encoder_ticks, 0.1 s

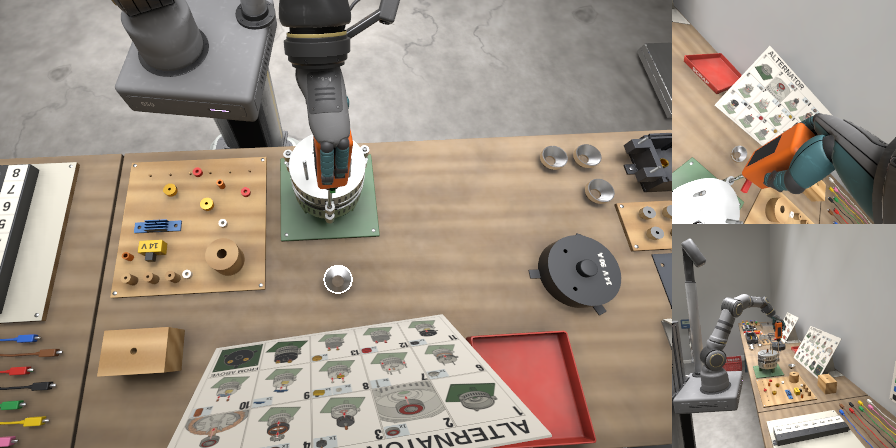R joints -31 21 31 78 -43 63 62, 408 381 287, 0 0 -100, 99 16 0, 36, tips 10 14 104, 18 62 105, 3 64 106. Torso joints 571. Base. Camera 642 403 674, -35 -2 -94, -10 100 1
1695,2289,2405,2939,1559,2766,2757,36,10,14,104,18,62,105,3,64,106,571,0,0,2048

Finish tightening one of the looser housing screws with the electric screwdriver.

1693,2287,2403,2948,1556,2764,2768,20,14,47,93,17,41,98,4,50,101,570,0,0,2048
